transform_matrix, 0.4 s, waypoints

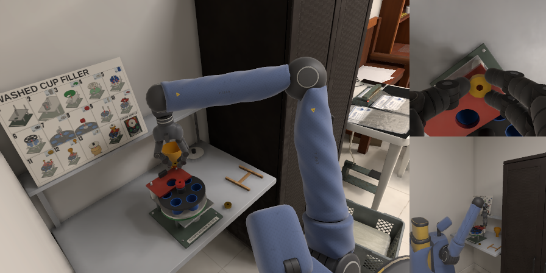R 658 -59 185, -3 -1 -100, -54 -84 2, 17, tips 0 -21 176, 15 18 178, -15 19 178. Base. Camera -143 290 838, 71 -45 -54, -58 -81 -10
matrix: 0.840 -0.541 -0.028 0.658 -0.542 -0.841 -0.007 -0.059 -0.020 0.021 -1.000 0.185; gripper: 0.017; thumb: 0.000 -0.021 0.176; index: 0.015 0.018 0.178; middle: -0.015 0.019 0.178
base: 0.000 0.000 0.000

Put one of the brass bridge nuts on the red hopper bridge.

matrix: 0.840 -0.541 -0.031 0.658 -0.542 -0.840 -0.010 -0.059 -0.020 0.025 -0.999 0.174; gripper: 0.002; thumb: 0.000 -0.009 0.172; index: 0.015 0.010 0.175; middle: -0.015 0.009 0.175
